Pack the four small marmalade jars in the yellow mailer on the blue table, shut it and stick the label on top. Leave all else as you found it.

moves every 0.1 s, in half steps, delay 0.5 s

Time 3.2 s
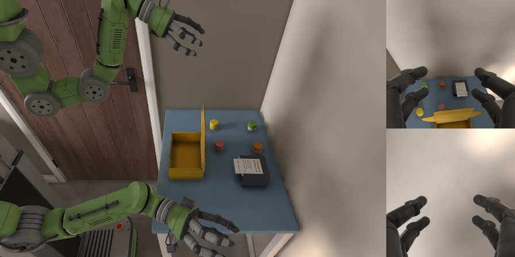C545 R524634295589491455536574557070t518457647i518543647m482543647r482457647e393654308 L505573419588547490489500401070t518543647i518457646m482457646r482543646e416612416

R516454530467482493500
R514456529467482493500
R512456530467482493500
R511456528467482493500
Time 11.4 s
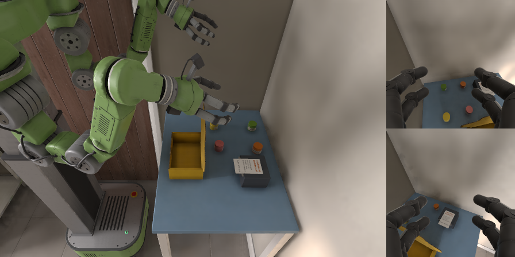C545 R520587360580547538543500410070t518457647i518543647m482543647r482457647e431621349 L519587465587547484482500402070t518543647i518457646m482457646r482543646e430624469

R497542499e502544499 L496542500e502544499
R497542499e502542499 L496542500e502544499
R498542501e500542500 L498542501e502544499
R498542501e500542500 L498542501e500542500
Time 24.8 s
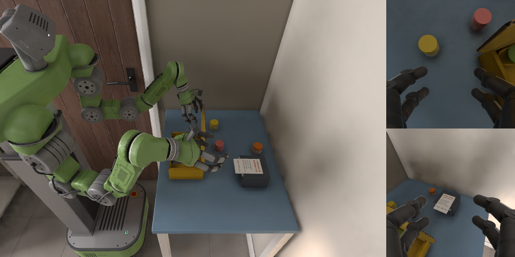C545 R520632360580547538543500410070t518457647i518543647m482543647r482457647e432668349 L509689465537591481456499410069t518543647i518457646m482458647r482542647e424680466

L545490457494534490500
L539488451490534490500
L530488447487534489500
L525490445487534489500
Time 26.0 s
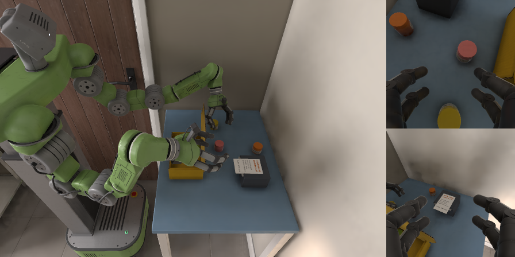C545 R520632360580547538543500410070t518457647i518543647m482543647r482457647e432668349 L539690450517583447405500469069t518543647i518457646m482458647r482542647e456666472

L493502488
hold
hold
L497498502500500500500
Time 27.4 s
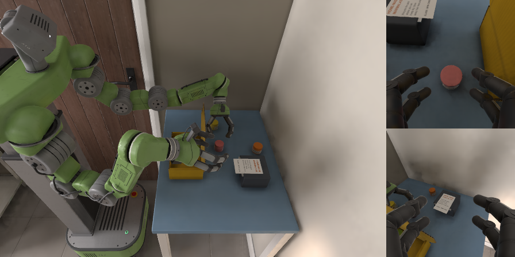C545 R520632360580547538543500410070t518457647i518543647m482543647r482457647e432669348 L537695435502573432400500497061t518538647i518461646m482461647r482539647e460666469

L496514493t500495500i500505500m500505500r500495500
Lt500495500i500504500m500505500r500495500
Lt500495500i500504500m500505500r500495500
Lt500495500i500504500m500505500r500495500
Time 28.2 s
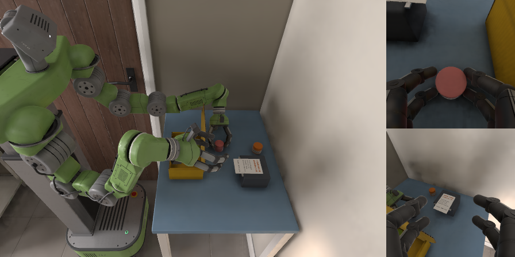C545 R520632360580547538543500410070t518457647i518543647m482543647r482457647e432669348 L537705430502573432400500497039t518526647i518472646m482472647r482528647e459672466

L498494501t500485495i500516494m500520493r500480494
L499474498t500487496
L500448496500496500500i500516495m500520493
L505422484500488500500
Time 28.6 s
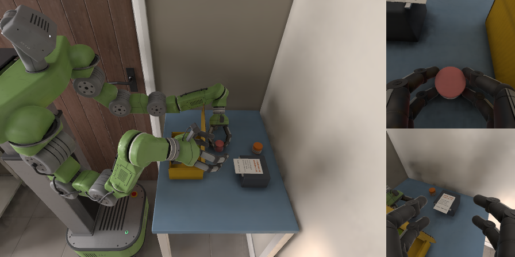C545 R520632360580547538543500410070t518457647i518543647m482543647r482457647e432669348 L536705430502573432400500497033t518524647i518476647m482473647r482527646e459672466

L507408471500482500500t500488496i500517495m500521493r500481494
L509400463500478500500t500486495i500519493m500523492r500479493e504468482
L510400460500476500500t500484494i500521492m500526490r500476491e504468479
L509400458500476500500i500523492m500527490r500475491e505464477
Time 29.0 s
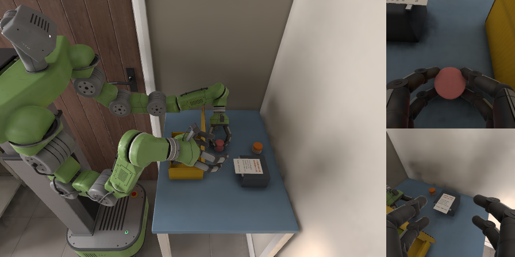C545 R520632360580547538543500410070t518457647i518543647m482543647r482457647e432669348 L537703429502573432400500497028t519521646i518477646m482475647r482524646e459671466

L507400459500474500500
L502398458499472498500
L494400456499472498500
L485402456499472498500
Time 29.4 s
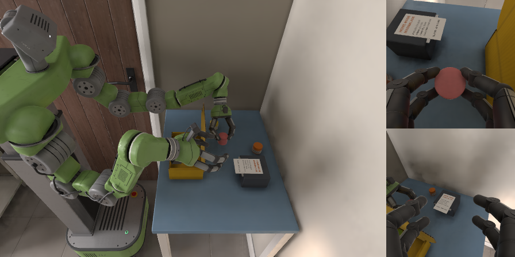C545 R520632360580547538543500410070t518457647i518543647m482543647r482457647e432669348 L539685424511573433401500484027t519521646i518477646m482475647r482524646e459665464

L473406455500472500500
L459410454500472500500
L444418453500472500500
L429430455500472500500e463484459
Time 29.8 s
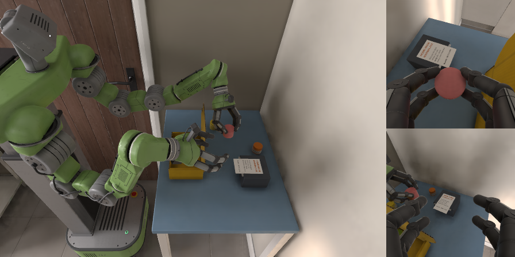C545 R520632360580547538543500410070t518457647i518543647m482543647r482457647e432669348 L541663415524573436406500465026t519520646i518478646m482476647r482523646e460656458

Re503502501 L417442457500472500500e458496457
L407460460500470500500
L404482466500468500500
L407514476501466502500
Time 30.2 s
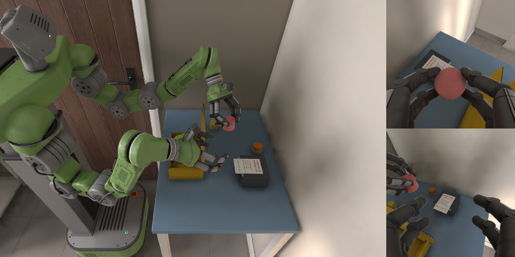C545 R520632360580547538543500410070t518457647i518543647m482543647r482457647e432669348 L537642405537573443416500446026t519520646i518478646m482476647r482523646e456648450

L417542486501464502500
L439570497501464502500
L461592508501466502500
L479604516501468502500
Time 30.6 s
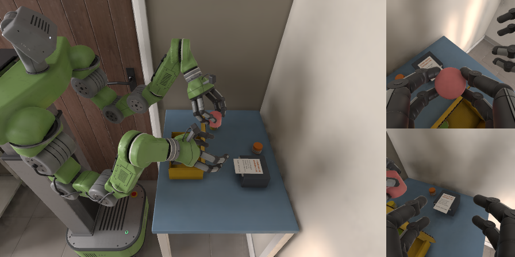C545 R520632360580547538543500410070t518457647i518543647m482543647r482457647e432669348 L520630395550573453430501428026t519520646i518478646m482476646r482524646e446646440

L494608522501468502500
L502610524502470503500
L506606524501472502500
L510598526501472502500
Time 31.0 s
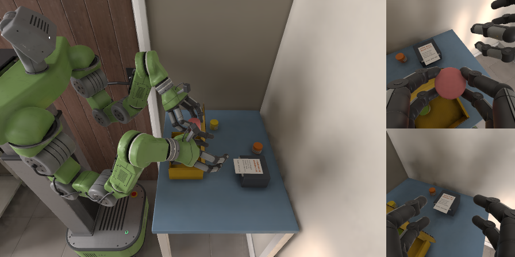C545 R520632360580547538543500410070t518457647i518543647m482543647r482457647e432669348 L503638392561572467452500412026t519520646i518478646m482476646r482524646e430657435

L512592525501474502500
L510572522500480500500
L507550517502484499500
L503524510
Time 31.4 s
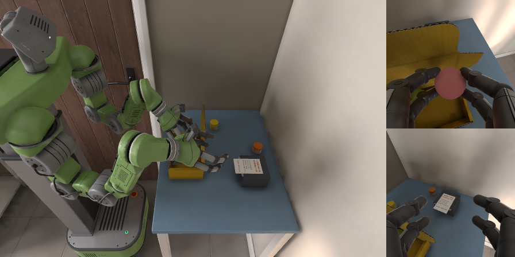C545 R520632360580547538543500410070t518457647i518543647m482543647r482457647e432669348 L501661396566573482475500403026t519520646i518478646m482476646r482524646e421675436

L499506503500498500500t499484494i501522492m501526490r501475491
hold
Li501522492m501527490r501475491
L498502501
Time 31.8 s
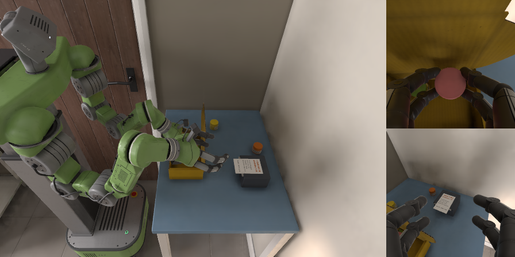C545 R520632360580547538543500410070t518457647i518543647m482543647r482457647e432669348 L504680402568573495493500400026t519520646i518478646m482476646r482524646e416686440

L501524502i501522492m501527490r501475491
L502548503i501522492m501527490r501475491
L504560503i501522492m501527490r501475491
L504560503i501522491m501527489r501475491
L502552503i501522491m501527489r501475491
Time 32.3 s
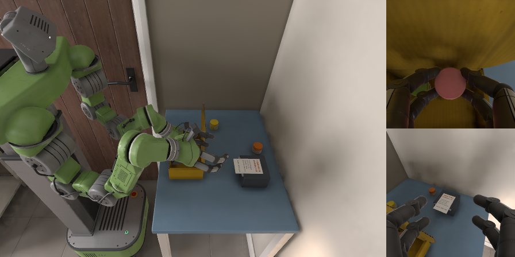C545 R520632360580547538543500410070t518457647i518543647m482543647r482457647e432669348 L504684403568573498497500400026t519520646i518478646m482476647r482523646e415688440

L502540503i501522492m501527490r501475491
L501530502i501522492m501527490r501475491
L500524500i501522492m501527490r501475491
Li501522492m501527490r501475491
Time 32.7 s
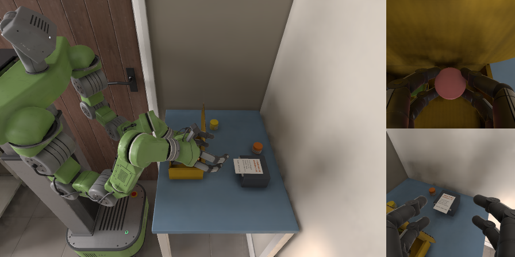C545 R520632360580547538543500410070t518457647i518543647m482543647r482457647e432669348 L505693403568573498497500400026t519520646i518478646m482475647r482523646e413692442

L498502501i501522492m501527490r501475491
Li501522492m501527490r501475491
Li501522492m501527490r501475491
Lt499488496i501517494m501521493r501481494
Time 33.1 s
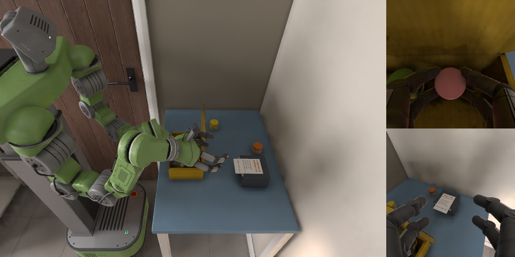C545 R520632360580547538543500410070t518457647i518543647m482543647r482457647e432669348 L506703403568573498497500400026t519520646i518478645m482476647r482524646e411696444

L499498503t500496499i500506499m500507499r500493499
Lt500501500i500499500m500499500r500501500
L498496501i500499500m500499500r500501500
L498492501t500501500i500499500m500498500r500501500
L498476501t500502500i500499500m500498500r500502500
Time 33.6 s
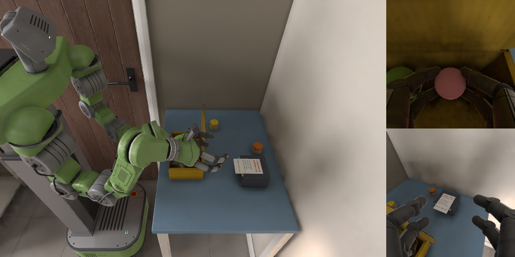C545 R520632360580547538543500410070t518457647i518543647m482543647r482457647e432669348 L506704403568573498497500400026t519520646i518478646m482476647r482524646e410696445

L497458504499498498500t500507500i500495500m500495500r500505500
L491436512501498497500t500512500i500489500m500490500r500511500
L483420523500498496500t500516500i500484501m500486500r500515500
L481410531499496494500t500513500i500486501
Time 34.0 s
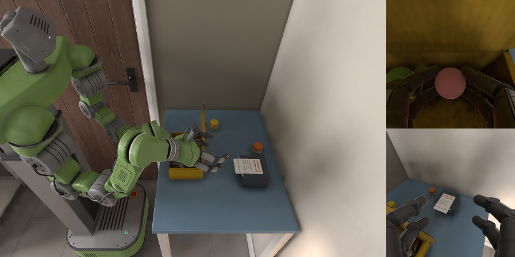C545 R520632360580547538543500410070t518457647i518543647m482543647r482457647e432669348 L506704403568573498497500400031t519523647i518476646m482473647r482526647e410696445

L483406535501496493500i500491500
L486404537501498493500
L489404538500498491500e515468494
L494404538500498491500e526470490
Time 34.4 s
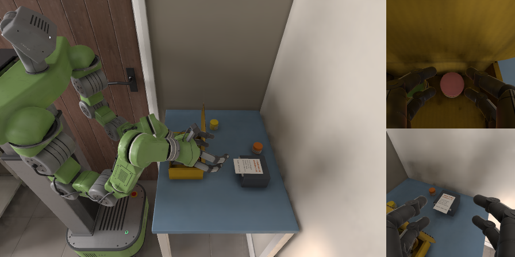C545 R520632360580547538543500410070t518457647i518543647m482543647r482457647e432669348 L505693405569572499498500400048t519532647i518468646m482466647r482533647e412693444

L497406540500498491500e533468489
L502408545501498490500e538466490
L507410549502498492500e544464492
L512414555501498493500e544458501
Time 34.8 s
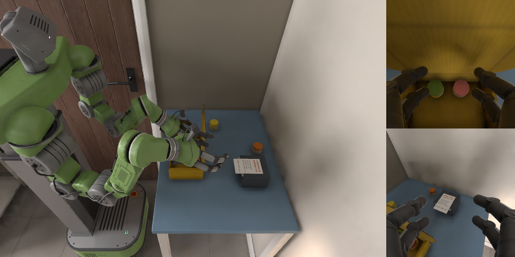C545 R520632360580547538543500410070t518457647i518543647m482543647r482457647e432669348 L502673412573568500500500400069t519542647i518457647m482458647r482542647e413687443

L520418560499498494500
L528430567499500494500e548460521
L534442575
L543458581
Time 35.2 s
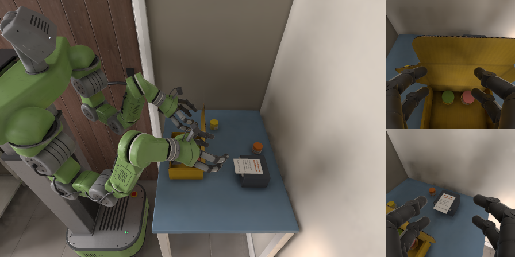C545 R520632360580547538543500410070t518457647i518543647m482543647r482457647e432669348 L502652421578563501501500400070t519543647i518457647m482458647r482542647e419680441

L549478585
L550502587501502502500
L550522582502502503500
L548534574500500504500
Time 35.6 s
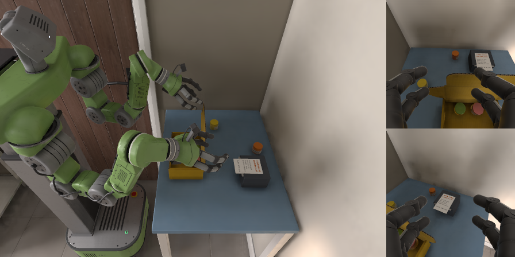C545 R520632360580547538543500410070t518457647i518543647m482543647r482457647e432669348 L507637433580560501501500400070t519543647i518457647m482458647r482542647e429670444

L545540564500498504500
L536534553499498503500
L525522537
L511508519500500500500
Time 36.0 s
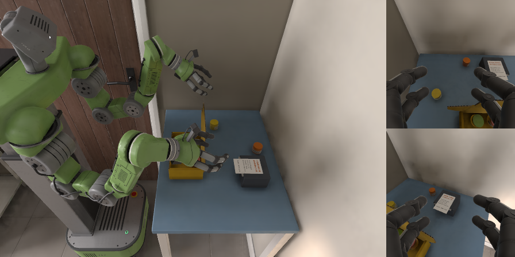C545 R520632360580547538543500410070t518457647i518543647m482543647r482457647e432669348 L519633453579561500500500400070t519543647i518457647m482458647r482542647e437664455

hold
hold
hold
hold
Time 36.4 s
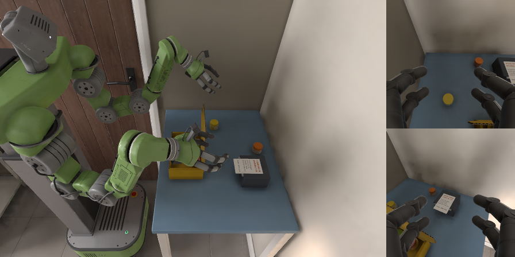C545 R520632360580547538543500410070t518457647i518543647m482543647r482457647e432669348 L529641466577564500501500400070t519543647i518457647m482458647r482542647e440666463

hold
B499499501
B498494505
B495486511
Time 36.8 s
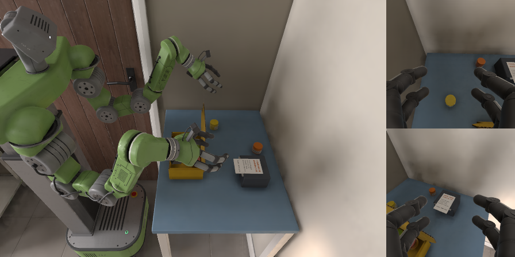C545 R520632360580547538543500410070t518457647i518543647m482543647r482457647e432669348 L529641468577564500501500400070t519543647i518457647m482458647r482542647e441666465

B493478517
B490471523
B488465528
B486459533
B485453537
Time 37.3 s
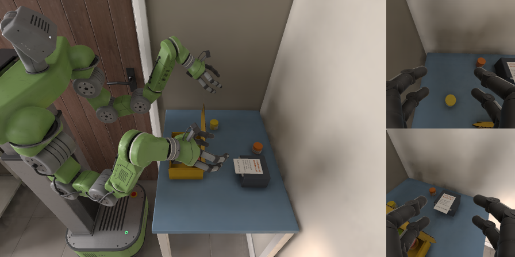C545 R520632361579547538543500410070t518457647i518543647m482543647r482457647e432669348 L529642468577564501501500400070t519543647i518457647m482458647r482542647e440666464

B484448541
B482444545
B481439548
B480437550
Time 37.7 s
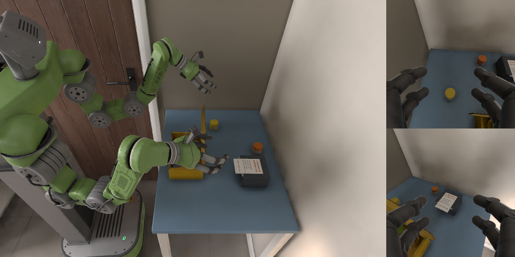C545 R519632358577547543549500413070t518457647i518543647m482543647r482457647e432669340 L521641466576564506508500400070t519543647i518457647m482458647r482542647e433666456

B479435552
B479433553
B479432553
B479433553
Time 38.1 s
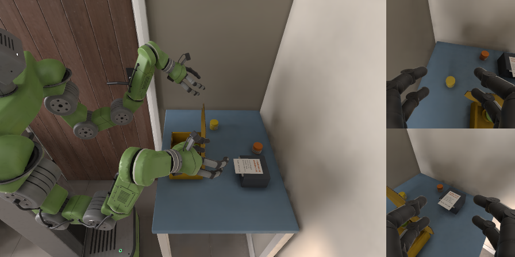C545 R518632355571547553560500420070t518457647i518543647m482543647r482457647e434669326 L506642462575564515520500402070t519543647i518457647m482458647r482542647e420666441

B480434552
B481436551
B481438549
B481442546
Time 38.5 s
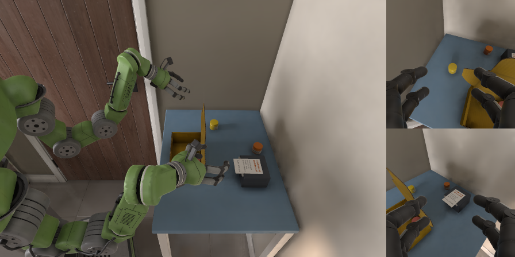C545 R517632350562547563572500430070t518457647i518543647m482543647r482457647e439669308 L489641454572564527535500406070t519543647i518457647m482458647r482542647e407667420

B482447543
B484452539
B486457534
B488462529
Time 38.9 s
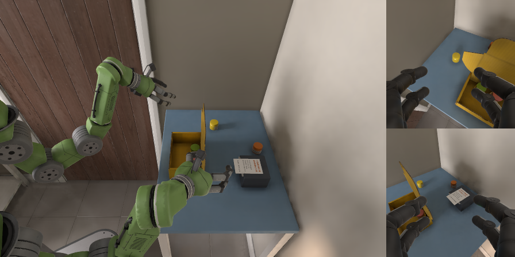C545 R517632344551547572582500443070t518457647i518543647m482543647r482457647e447669291 L473641443567564538550500413070t519543647i518457647m482458647r482542647e397667397

B490469525
B492476519
L495500503 B494483514
B496491508
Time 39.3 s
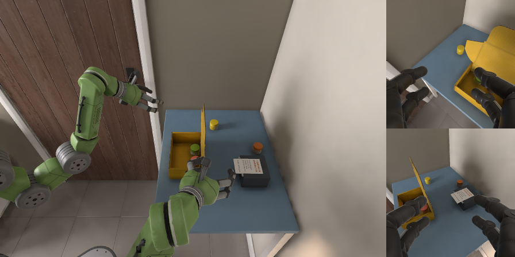C545 R518632340541547578589500454070t518457647i518543647m482543647r482457647e455669278 L461641431561564547561500421070t519543647i518457647m482458647r482542647e392667376

B499496504
B501494506
B503486515
B505476525
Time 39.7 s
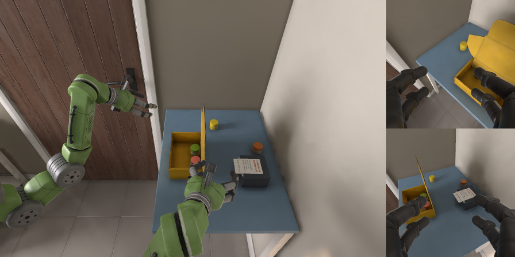C545 R519632338535547581592500460070t518457647i518543647m482543647r482457647e461669271 L456641425557564551567500425070t519543647i518457647m482458647r482542647e391667364

B506467533
B507460540
B509453548
B511448554
